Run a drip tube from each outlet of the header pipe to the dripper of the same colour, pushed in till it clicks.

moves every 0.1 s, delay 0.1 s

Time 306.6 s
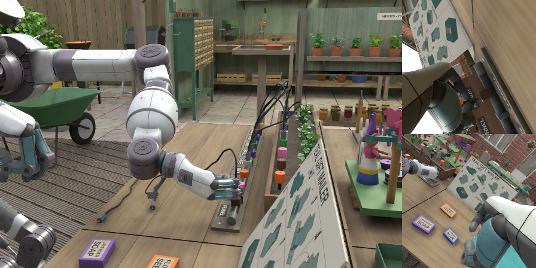C517 R427568401500600500600500496010t524537633i526579635m509554593e292542381 L528605484589520542457499590000t525456633i527430636m509444579e461542588

hold
hold
hold
L500501499
L499502498
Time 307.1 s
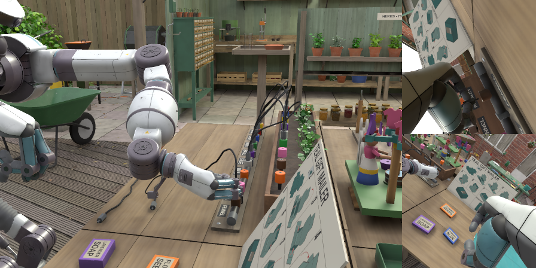C517 R427568401500600500600500496010t524537633i526579635m509554593e292542381 L528605484589520542457499590000t525456633i527430636m509444579e461542587

L499504499
L500504500
L500503500
L499502500
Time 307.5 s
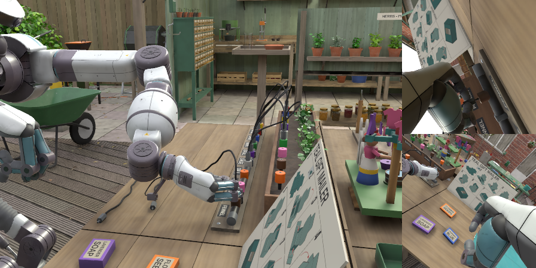C517 R427568401500600500600500496010t524537633i526579635m509554593e292542381 L528606484589520542457499590000t524456633i527430636m509444579e461543587

L496503500
L494503500
L495502500
L494502500
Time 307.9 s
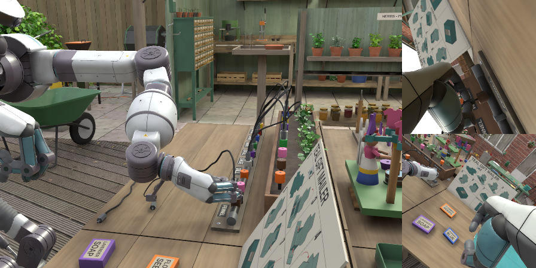C517 R427568401500600500600500496010t524537633i526579635m509554593e292542381 L527607484589520542457500590000t524456634i527430637m509444579e461543587

L495502500500500501500
L496503500i507529476
L498503500
L500505499
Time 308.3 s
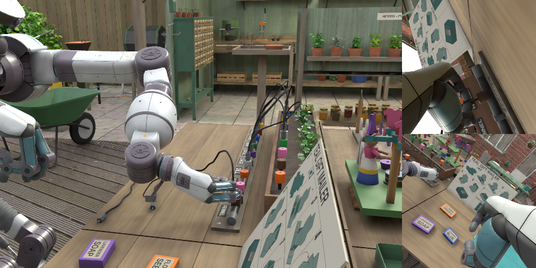C517 R427568401500600500600500496010t524537633i526579635m509554593e292542381 L526607484589520542457500590000t524455634i527429637m509444579e461544587

L500506499
L499506499
L499506499
hold
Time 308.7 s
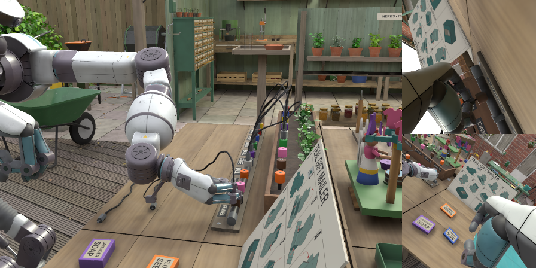C517 R427568402500600500600500496010t524537633i526579635m509554593e292542381 L527608484588520542457500590000t524455634i527429637m509444579e461544587

L499506500
hold
hold
L499507499
L499508499
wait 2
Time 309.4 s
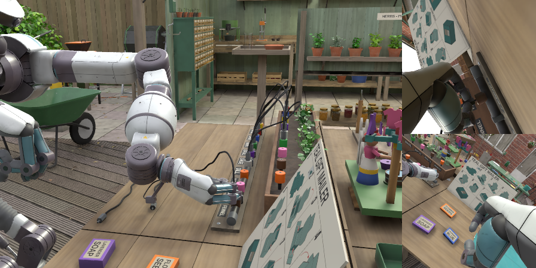C517 R427568402500600500600500496010t524537633i526579635m509554593e292542381 L527608484588520542457500590000t524455634i527429637m509444579e461545587

hold
L499507500
Lt503482490i505521486
L499505500t500496498i501506497
L499503500t500501500i500499500e500497499
L500501501e500495498
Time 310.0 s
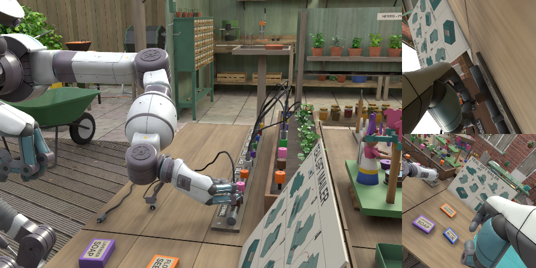C517 R427568401500600500600500496010t524537633i526579635m509554593e292542381 L526608484588520542457500590000t523456634i527429637m509444579e461544587

L501496501t501501500i500499500
L501490501t501501500i500499500
L501486501t500504500i499496500
L503487502t500507500i499492499m500501505
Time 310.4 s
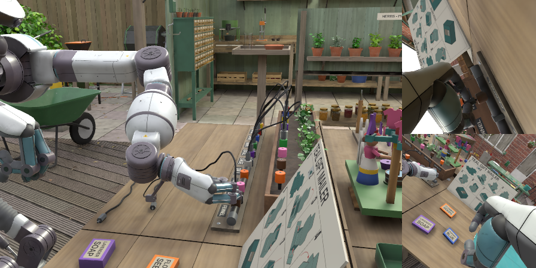C517 R427568401500600500600500496010t524537633i526579635m509554593e292542381 L527606484588520542457499590001t524457634i527427637m509444579e461542588

L504490502499500500500t500504499i500495498m500500507
Lm500500507
Li500501499m499500507
Lt500498500m499501507
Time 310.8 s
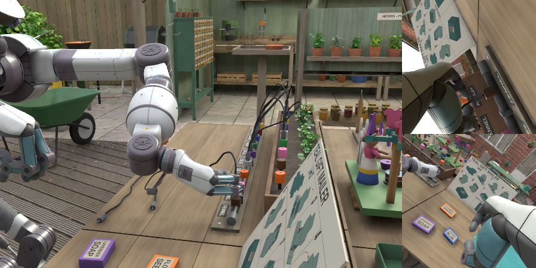C517 R427568401500600500600500496010t524537633i526579635m509554593e292542381 L528603485588521542457500590008t524462633i526422635m509445587e462541589

Lt500494500i500504500
Lt500495500i500505500
hold
Lt500498500i500505500
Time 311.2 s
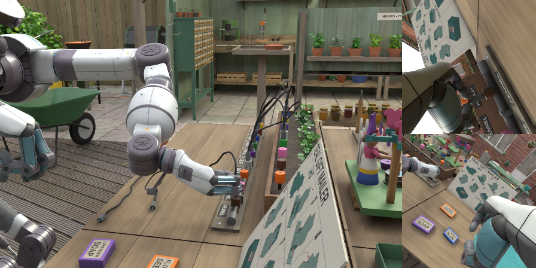C517 R427568401500600500600500496010t524537633i526579635m509554593e292542381 L528603485588521542457500590001t524457633i527426635m508446592e462541589

Lt500498500i500505500
Lt500497500i500505500
Lt500496500i500505500
Lt500496500i500505500
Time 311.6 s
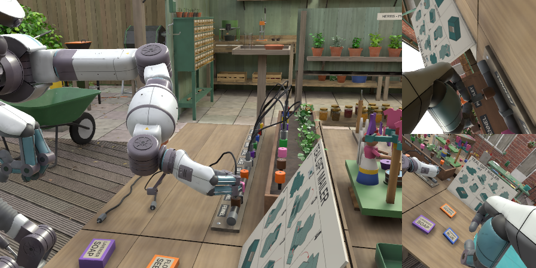C517 R427568401500600500600500496010t524537633i526579635m509554593e292542381 L528603485588521542457500590000t524455633i527430636m508446592e462541589

Lt501496500i501505499
L501500500t501495499i501506498
Lt501497498i501503498
Lt502486492i503514491m500500498
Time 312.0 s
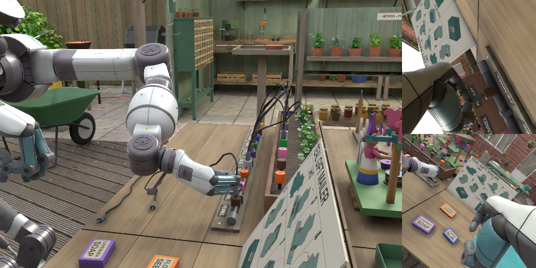C517 R427568401500600500600500496010t524537633i526579635m509554593e292542381 L528602485588521542457500590000t524453634i528433636m508446592e462541589

Lt504476484i505523483m500500496
Lt505471480i506527479
L500502500t505473481i506526480m500500496
L500505500t505473481m500500496
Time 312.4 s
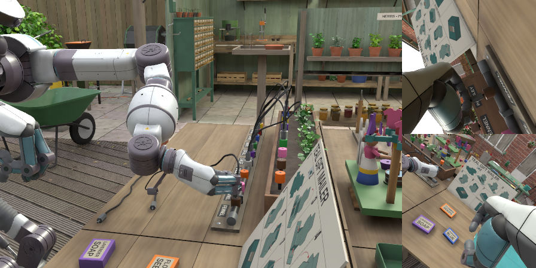C517 R427568401500600500600500496010t524537633i526579635m509554593e292542381 L528602485588521542457500590000t525450633i528436635m508446589e462541589

L500509501m500500496
L501513501m501500496e500505497
L502515501m501500496
L502517501m500500496
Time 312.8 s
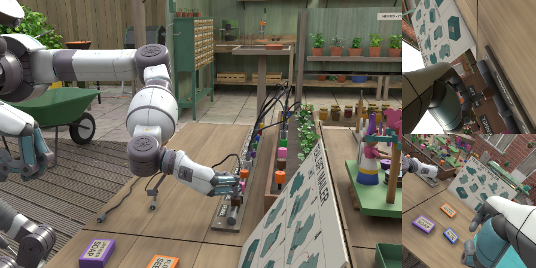C517 R427568402500600500600499496010t524537633i526579635m509554593e292543381 L528604485589520542457501590000t525450633i528436635m509446583e462542588

L502516501m500500497
L501517502m500499497
hold
hold
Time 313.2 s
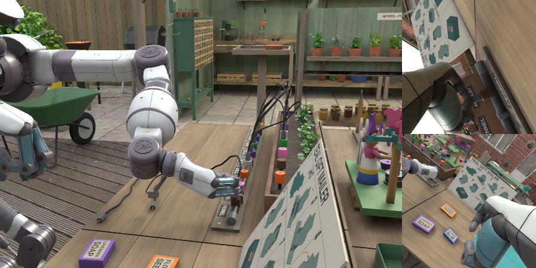C517 R426567402501600500600499496010t524537633i526579635m509554593e292542381 L528604485589520542457502590000t525450633i528436635m509445580e462543588

hold
hold
hold
L501508501t505473482
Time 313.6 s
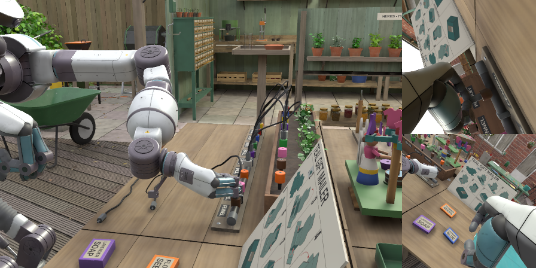C517 R426567402501600500600499496010t524537633i526579635m509554593e292543381 L528604485589521542457502590000t525450633i528436635m509445578e462543589

L500501500t503480487i504518487m500500503
L500500500t501497496i501501496m500502508
R501500501 L499500500t499511501i498487500m500501509
R504500507500499500500 L493499498t500514502i498485501m499500508e499495494
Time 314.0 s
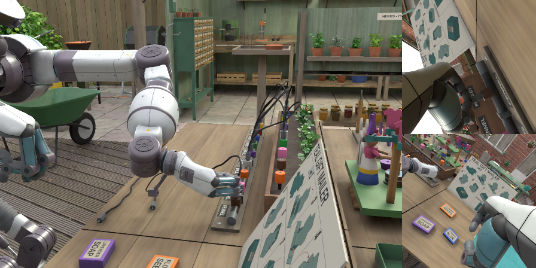C517 R427568401500600500600500496010t524537633i526579635m509554593e292543381 L528604485588521542457501590000t525450632i528435634m509445582e462542589

R509501515 L483497494t500513502i498486502m499499507
R516503529499497500500 L469492491t500506500i499495501
R523504542499495500500 L456487492t500501499m500500503e499494492
R528504551498493500500 L451477501499498503500t500499500e499485497
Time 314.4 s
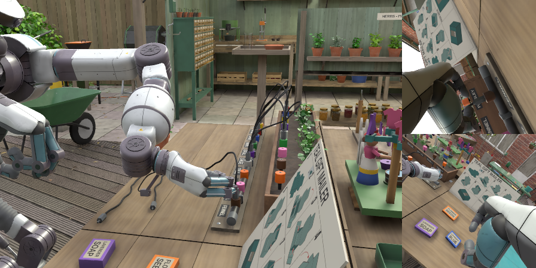C517 R431568408500600499600500498010t524537633i526579635m509554593e297542380 L521602483589521542457500590011t524464633i526419635m508445592e461540587

R529504554498492500500 L454468512498496506500i500501500e500479509
R529504555498491500500 L467459524496494508500e501476523
R529505554498490500500 L481456534495492510500t500499500e501476533
R530505554498490499500 L492460544494492511500e501481546
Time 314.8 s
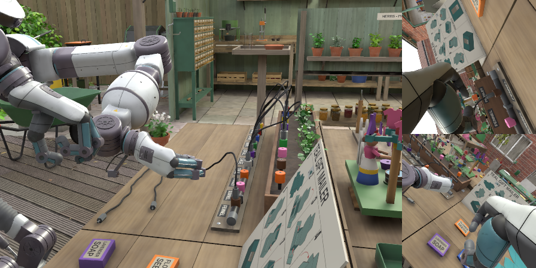C517 R442570430500600496600500509010t524537633i526579635m509554593e316540378 L502590486585528544454500589010t524463633i526420635m508446593e461533591

R530506554498490499500e552495503 L496469552493491512500e500486554
R529507554498489500500e554495506 L498478557493491513500e498493558
R530506554498488499500e555495509 L498482558492491513500e495495560
R529509553498488499500e555497511 L498488560491490514500e491499561
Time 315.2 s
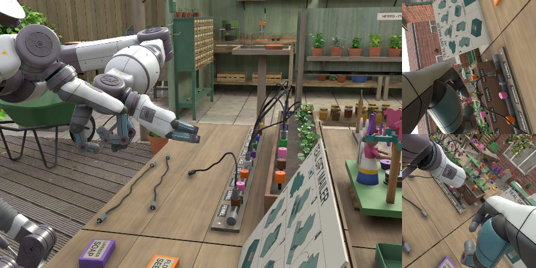C517 R454572454502600493597500525010t524537633i526579635m509554593e340537380 L498577507574547549444501583009t524463633i526420635m508446593e460526613

R529509553498488499500 L498489560490489514500e488500561
R528510553498488499500 L498490559490490514500e485505562
R528510553498488499500 L498492559489490514500e481507564
R529511552498488498500 L498493560488489513500e477507563
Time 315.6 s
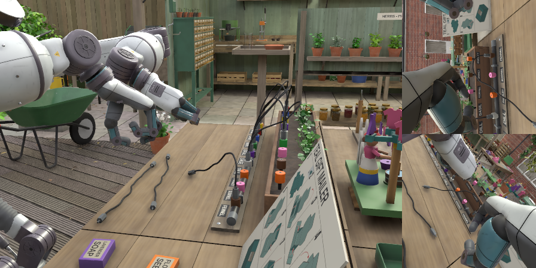C517 R466576477504599490591501542010t524537633i526579635m509554593e364536386 L496573532556567549434500575009t524463633i526420635m508446593e455527639

R529511552498489498500e550502525 L498492561488489513500e473506564
R527515552498489498500e549503527 L498494560488490513500e466509563
R528514552499489498500e546504529 L498493560487490512500e463508561
R527520551499490499500e545509531 L497496561487490511500e458511560
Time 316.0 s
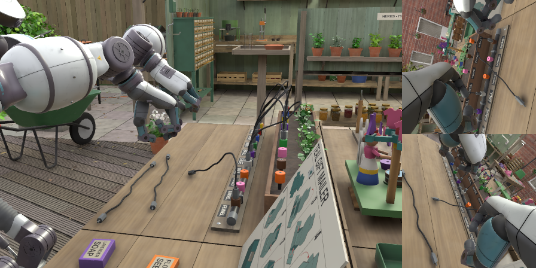C517 R478581500508599488583500556010t524537633i526579635m509554593e386537398 L493571557536583542424500565009t524463633i526420635m508446593e443530666

R528520550499490498500e542508532 L498494561487490510500e453509556
R527524549499491498500e540511534 L498496561487491510500e450510553
R526527547499492498500e537513535 L497496561487491509500e447510550
R525532545499492498500e534517536 L496497562487491508500e446510547
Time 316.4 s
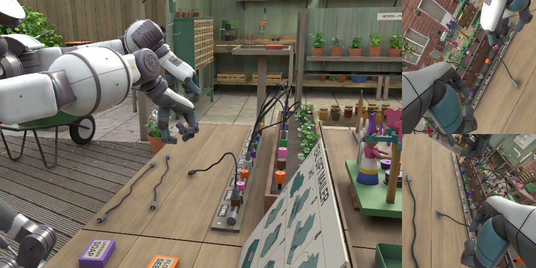C517 R491591524511599487572501569010t524537633i526579635m509554593e408542417 L490569586516595526415500552009t524463633i526420635m508446593e417535695

R523535540499493498500e529519533 L496498562488492507500e443510542
R517538532e521521526 L496499562489493507500e443509537
R512535522500498499500e514519519 L497497561489493506500
R508526513 L497497554491494504500
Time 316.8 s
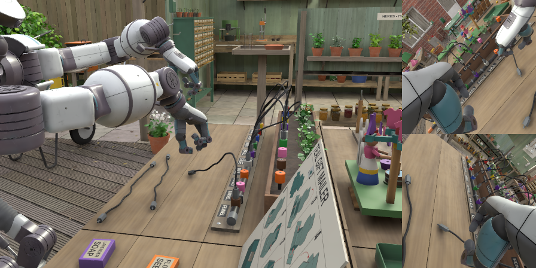C517 R499606541513598487567501575010t524537633i526579635m509554593e418550429 L487569612504599509409500542009t524463633i526420635m508446593e392539710

R504517506 L496499545494496503500
R502508502 L497500531496498502500
L499499519
L500500508500499501500
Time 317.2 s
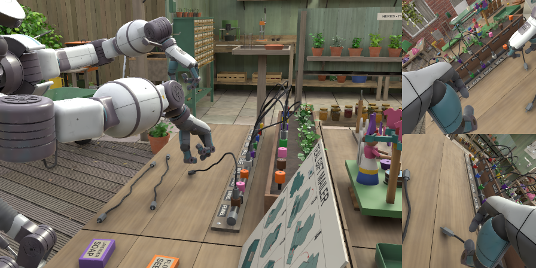C517 R501612544514598487566501575010t524537633i526579635m509554593e419553431 L485568627501600500407501537009t524463633i526420635m508446593e381541715

hold
hold
hold
hold
